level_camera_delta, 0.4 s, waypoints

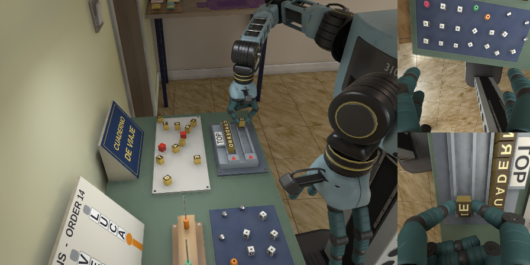R 126 565 804, 1 100 0, -100 1 -7, 15, tips 19 -15 131, 19 16 132, -19 -19 81, -19 12 105. L 191 413 285, 0 100 0, -21 0 98, 112, tips 19 66 131, 19 -66 131, -19 -66 131, -19 66 131. Base. Camera 1504, -2 62 79, 100 3 0

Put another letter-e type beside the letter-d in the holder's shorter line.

R499517501500500500485t500504499i500491497m500498504r500508490 L500500500 B500500500
